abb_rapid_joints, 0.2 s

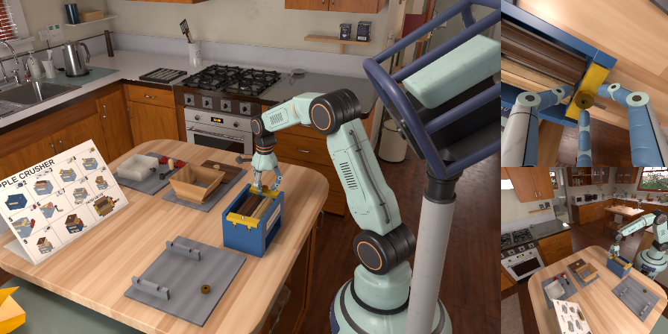R joints 46 23 95 4 58 62, 356 -363 1070, 0 -1 -100, -33 -94 1, 46, tips 0 -31 146, 27 15 146, -27 16 146. Torso joints 307. Base. Camera 194 823 1845, 15 -85 -50, -99 -17 -1
MoveAbsJ [45.7,22.9,95.1,4.4,57.9,61.5], vmax, fine, tool0;
g_MoveTo 46.3;
Set_thumb [0.0,-31.4,146.5];
Set_index [27.1,14.9,145.9];
Set_middle [-26.9,15.5,146.4];
Set_torso [306.6];
Set_base [0.0,0.0,0.0];

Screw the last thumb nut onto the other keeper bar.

MoveAbsJ [45.7,22.8,95.0,4.4,58.1,61.5], vmax, fine, tool0;
g_MoveTo 45.8;
Set_thumb [0.0,-30.8,146.5];
Set_index [27.3,15.3,146.9];
Set_middle [-26.6,15.6,146.3];
Set_base [0.0,0.1,0.0];
